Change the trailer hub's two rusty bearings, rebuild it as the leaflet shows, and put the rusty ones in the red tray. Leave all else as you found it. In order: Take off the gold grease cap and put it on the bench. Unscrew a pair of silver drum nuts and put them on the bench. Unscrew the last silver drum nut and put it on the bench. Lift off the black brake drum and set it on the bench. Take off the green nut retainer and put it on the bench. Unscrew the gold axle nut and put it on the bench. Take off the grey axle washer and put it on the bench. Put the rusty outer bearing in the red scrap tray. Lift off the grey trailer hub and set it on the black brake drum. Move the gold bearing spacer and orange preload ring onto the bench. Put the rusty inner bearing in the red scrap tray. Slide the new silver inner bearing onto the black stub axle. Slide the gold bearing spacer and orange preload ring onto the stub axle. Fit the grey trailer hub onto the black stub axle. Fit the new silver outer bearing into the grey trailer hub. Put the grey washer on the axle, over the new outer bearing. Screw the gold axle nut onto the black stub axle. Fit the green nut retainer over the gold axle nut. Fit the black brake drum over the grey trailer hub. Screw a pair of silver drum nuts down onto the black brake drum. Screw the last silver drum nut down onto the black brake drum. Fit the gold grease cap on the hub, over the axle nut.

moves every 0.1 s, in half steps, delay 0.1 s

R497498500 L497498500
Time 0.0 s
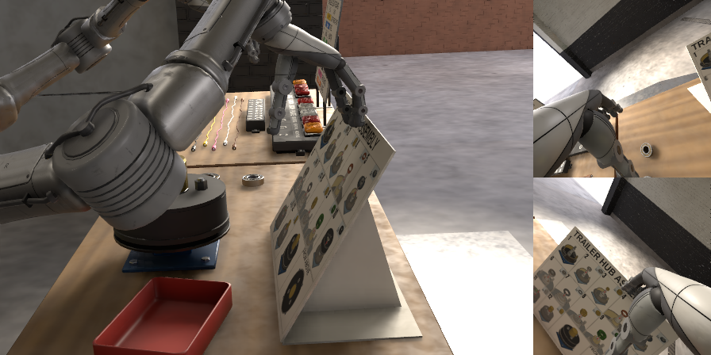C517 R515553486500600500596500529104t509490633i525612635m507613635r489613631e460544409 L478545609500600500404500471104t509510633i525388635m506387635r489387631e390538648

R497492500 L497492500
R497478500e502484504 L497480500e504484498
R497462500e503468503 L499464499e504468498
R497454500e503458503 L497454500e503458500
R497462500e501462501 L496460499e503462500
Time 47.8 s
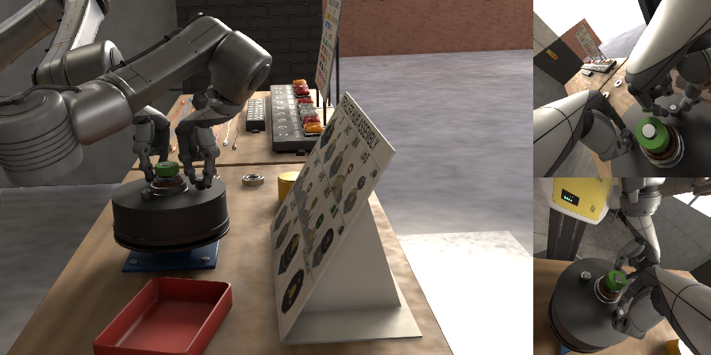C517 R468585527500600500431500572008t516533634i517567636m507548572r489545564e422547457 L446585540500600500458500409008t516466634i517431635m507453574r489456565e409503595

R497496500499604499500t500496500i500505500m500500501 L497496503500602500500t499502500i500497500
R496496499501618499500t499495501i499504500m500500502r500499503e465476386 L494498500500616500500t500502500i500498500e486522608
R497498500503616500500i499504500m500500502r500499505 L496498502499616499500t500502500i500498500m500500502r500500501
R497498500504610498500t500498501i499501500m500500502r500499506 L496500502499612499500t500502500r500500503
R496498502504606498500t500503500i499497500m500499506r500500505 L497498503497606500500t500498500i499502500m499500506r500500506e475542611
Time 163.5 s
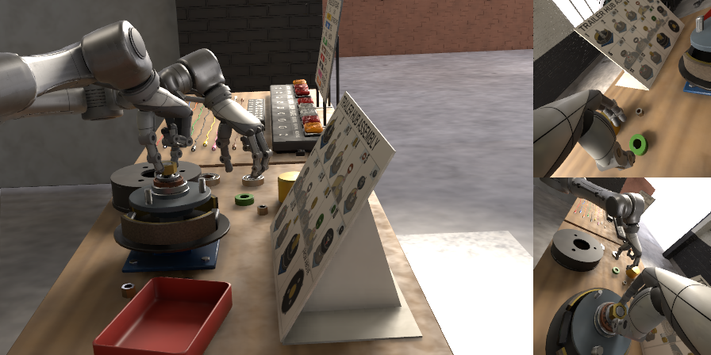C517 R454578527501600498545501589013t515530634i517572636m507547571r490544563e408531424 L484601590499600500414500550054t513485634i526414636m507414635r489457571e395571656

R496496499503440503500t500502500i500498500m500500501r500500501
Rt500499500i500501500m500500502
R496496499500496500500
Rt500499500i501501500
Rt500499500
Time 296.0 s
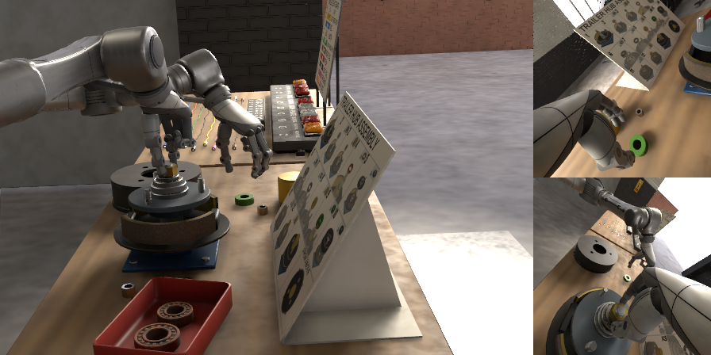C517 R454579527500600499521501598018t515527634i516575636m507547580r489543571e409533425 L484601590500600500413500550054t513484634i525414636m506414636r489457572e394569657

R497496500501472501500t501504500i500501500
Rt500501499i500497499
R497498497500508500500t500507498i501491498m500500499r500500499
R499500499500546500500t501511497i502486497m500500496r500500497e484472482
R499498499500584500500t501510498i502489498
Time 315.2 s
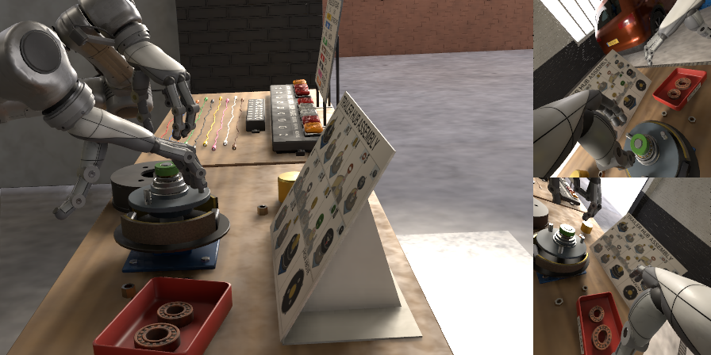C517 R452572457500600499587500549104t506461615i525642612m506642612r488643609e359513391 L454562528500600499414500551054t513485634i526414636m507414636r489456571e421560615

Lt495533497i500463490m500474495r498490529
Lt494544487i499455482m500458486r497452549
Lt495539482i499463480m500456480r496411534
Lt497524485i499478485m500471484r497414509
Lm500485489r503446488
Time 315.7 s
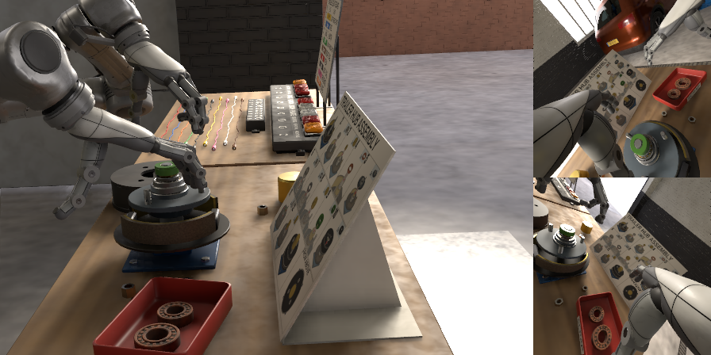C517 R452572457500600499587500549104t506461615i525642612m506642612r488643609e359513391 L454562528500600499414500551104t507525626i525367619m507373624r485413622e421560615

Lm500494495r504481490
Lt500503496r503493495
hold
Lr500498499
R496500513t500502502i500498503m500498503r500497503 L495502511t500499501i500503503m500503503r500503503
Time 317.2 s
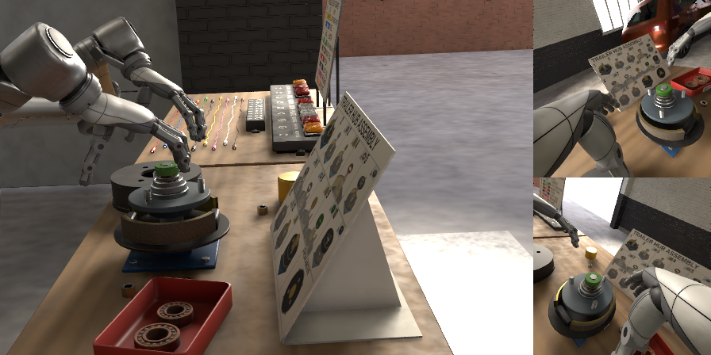C517 R445572503496597525595496531104t507475626i525624628m506625629r488625625e379508405 L445578572495594467404505528104t507525626i525376628m507375628r488375624e386581661

R478502625527518506500t500505502i500497501m500498500e577518567 L474546629472478509500t500499500m500501500e354552558
R478510625527518506500t500502501i500500499m500499500e581528574 L474548629471478511500t500495502i500504502m500502501e358552542
R478518625527518506500i500501500e586540581 L472548631471478511500t500498500i500500501m500500501e366554525
R479528624527518506500m500501500e586554587 L474546627472478509500t500496501i500501500m500501500e383552510
R480536619527518506500e583566593 L476540612479482508500t500500499i500498499m500499500e408544501
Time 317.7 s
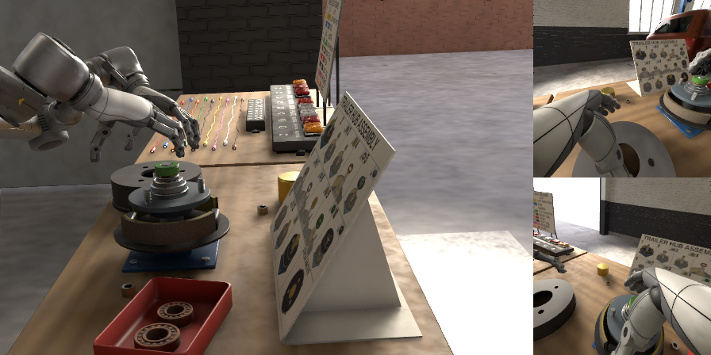C517 R440574537496589546599497514104t507479627i525623628m506623629r488625624e399512424 L438590605497582443400502508104t508521627i525378629m507377629r488376625e348594676

R480548614527518506500e579580597 L480534594486488506500t500501500
R479560609524518506500e573592600 L483526570493494504500
R481568601521516504500e562600600 L490516546
R482570588516510504500e545594595 L495506520
R486564570510506501500e533596573 L497500503500500500500
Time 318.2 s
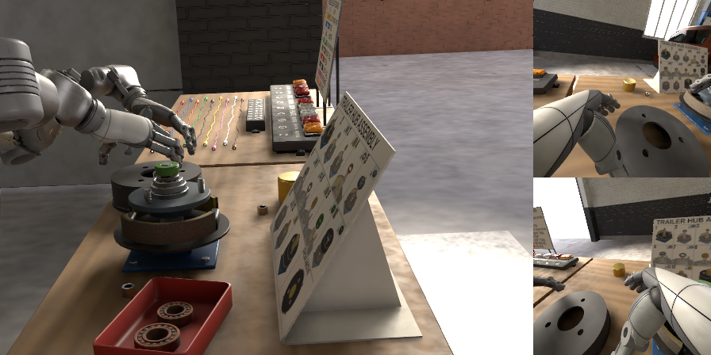C517 R435587567500578563600501498104t507479627i525624628m506624629r488625624e418532449 L434598627500574433400498498104t508521627i525377628m507376629r488376625e331602676

R490550548506504500500e523592552
R495534528e512562531
R497516511
hold
hold
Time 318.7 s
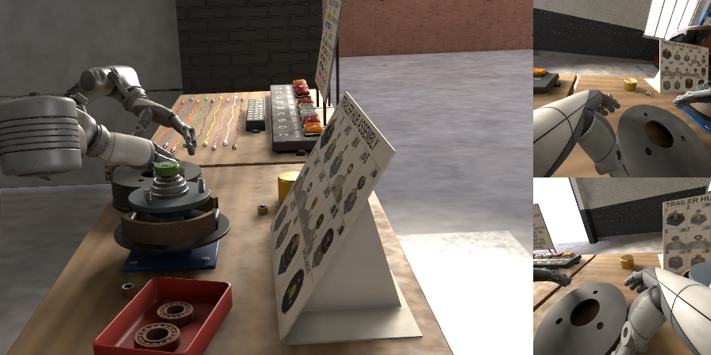C517 R434598579502575567600502495104t507479627i525624628m506624629r488625624e423549461 L434598627500574433400498498104t508521627i525377628m507376629r488376625e331602676

R497498497
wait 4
R498496496 L498496496
hold
L498496496
hold
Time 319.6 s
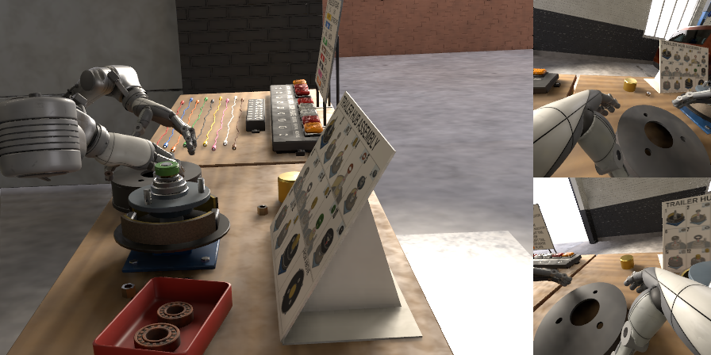C517 R434598579502574567600502495104t507479627i525624628m506624629r488625624e423548461 L434598627500574433400498498104t508521627i525377628m507376629r488376625e331602676

hold
R500502497 L497502497
R504520498500496500500 L496520499500498500500
R510542498500494500500 L496540499500494500500
R514554505501490501500e503546494 L496554493500490500500
R514554511503490500500e501544501 L495554485500488500500
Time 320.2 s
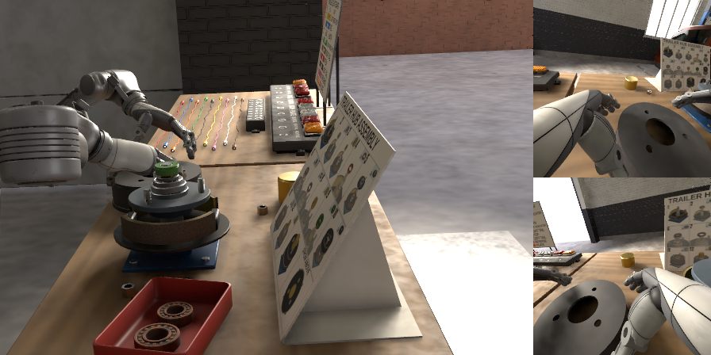C517 R435602579500575567600502497104t507479627i525624628m506624629r488625624e423552460 L434602627502574433400498496104t508521627i525377628m507376629r488376625e329604675

R509536520501492499500 L495536476500490500500
R501518525500494500500 L498518470500494500500
R495504528500496500500 L498504470
R494500524 L496500472
R491498521 L495498473
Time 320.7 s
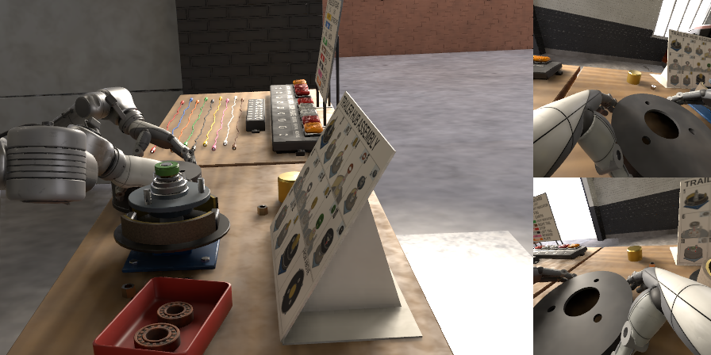C517 R437611585496574567600502504104t507479627i524626627m506624629r488625624e423559463 L434610622506574433401498489104t508521627i524374627m507376629r488376625e326610671

R491496524t500503501i503492503m500498500r500497502 L495498470i503505502
R489496529t500507503i504489505r500494504 L495498468i503508504
R489496531t500508503i504489506m501497501r500494504e502496535 L498498465i505509505m501502501
R488496530t500508503e502500535 L498498468t500492503i506512506m502505501r500504503
Rt500509503e501502528 Lt500491503r500506503
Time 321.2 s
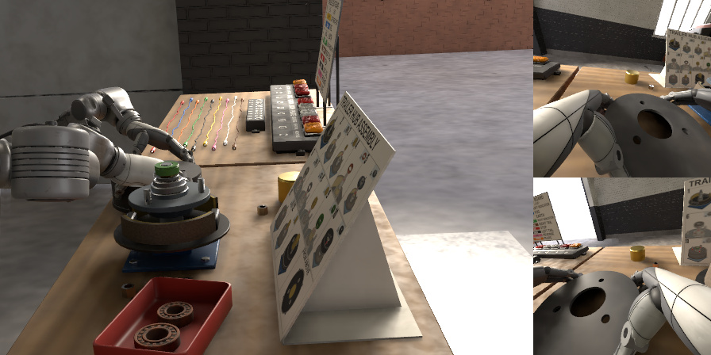C517 R436611587496575566600502504104t507474626i519631624m504625628r488620628e424559466 L433610619507575434401498488104t507525626i518367623m504373628r488376625e327611671

Lt500491503r500505503
Lt500491503i507513507
hold
R491494527 L499496472
R489490529 L498492470
R489486529 L498488470
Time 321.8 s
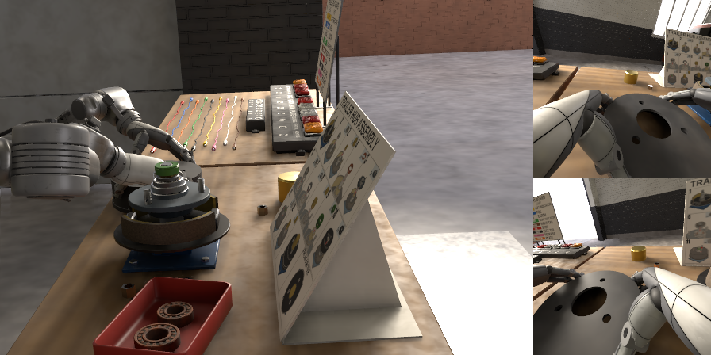C517 R436611588496575566600502505104t507475626i518633624m503626628r488618629e424558466 L433610619506575434401498489104t507525626i517367622m503372627r488380628e327611671

R488484527 L496486469
R488480527 L496482466
R487474526 L496478466
R487462526 L496468466
R486450523 L496456466
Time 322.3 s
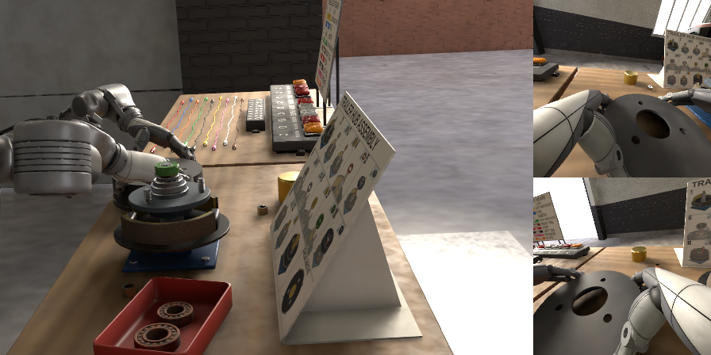C517 R437609588495575566600503505104t507475626i516633623m502627628r488619629e424557466 L434608618505575434401497489104t507525626i516366622m502372627r488380628e328609672

R488436519e499456521 L498442459
R490426510e497444511 L499432452
R493416499e494440503 L504422440
R494414489501504499500e493440493 L505420431499502499500
R497414480e490440485 L508420422
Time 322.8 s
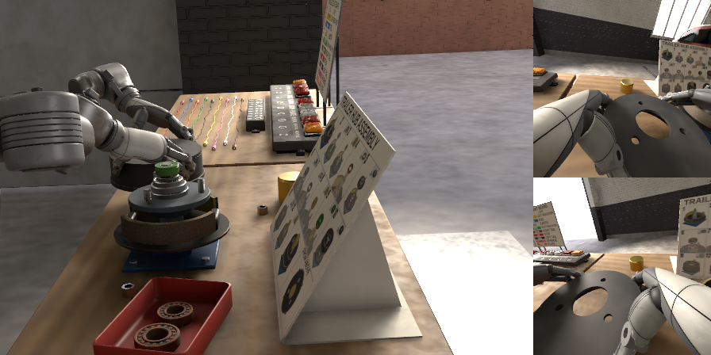C517 R437595584495575566600503504104t507475626i516633623m502627628r488619629e423547462 L435594614505575434401497490104t507525626i516366622m502372627r487380628e335603675

R498420473503504497500e487442479 L508426416
R501424470 L509430412498500496500
R502428466501504499500 L509434409
R502430463 L512438406499500499500
R502434460 L510442405
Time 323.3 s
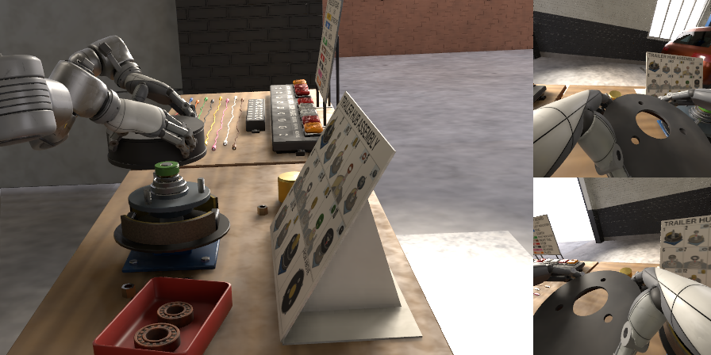C517 R441579570496575566600503502104t507475626i516633623m502627628r488619628e418534448 L439578600504575434400497491104t507525626i516366622m502372627r487380628e350591676

R503438459501504499500e475460462 L510444402497500497500e594474471
R502440458e474460464 L512446401
R503444456e472464463 L512448398497502497500
R503446453503504497500e471470461 L512452398
R504450452e468472461 L511456395
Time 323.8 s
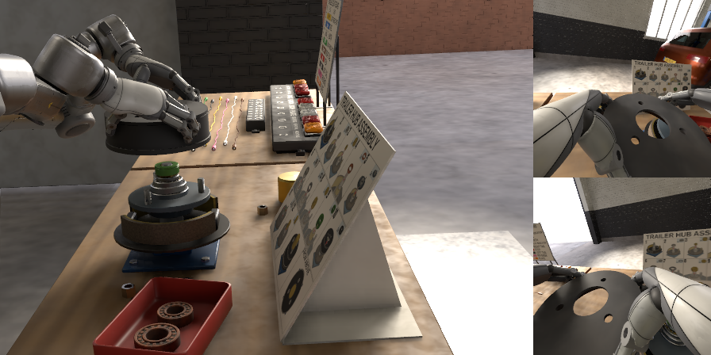C517 R445567552497575566600503501104t507475626i515633623m502627627r488619628e409525431 L443566582502575434400497494104t507525626i516366622m502372627r487380628e370583671

R504454452 L511460395497500497500
R506458450501502499500 L513462394497500497500
R506460448501504499500 L511466392
R506466448 L513472391497500497500
R506472448500504497500 L513478391497502497500
